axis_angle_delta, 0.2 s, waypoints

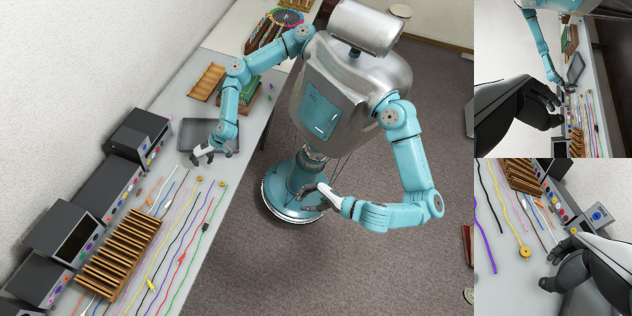R 604 -150 50, 0 0 -100, 91 -41 0, 36, tips 15 21 124, 24 72 125, 7 72 125. L 469 294 300, 60 -33 -73, 25 94 -21, 15, tips 15 -32 125, 24 -62 125, 6 -62 126. Base. Camera 883 475 1110, -33 -45 -83, -84 53 5

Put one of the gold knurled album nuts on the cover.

right position: -0.1 -0.1 0.0; rotation: 0.74 -0.68 0.05 0.1; gripper: 3.6; thumb: 0.0 0.0 0.0; middle: 0.0 0.0 0.0
left position: -0.1 -0.1 0.0; rotation: 0.49 -0.87 0.10 0.1; thumb: 0.0 0.0 0.1; index: 0.0 0.0 0.0; middle: 0.0 0.0 0.0
base: 2.9 2.9 0.1
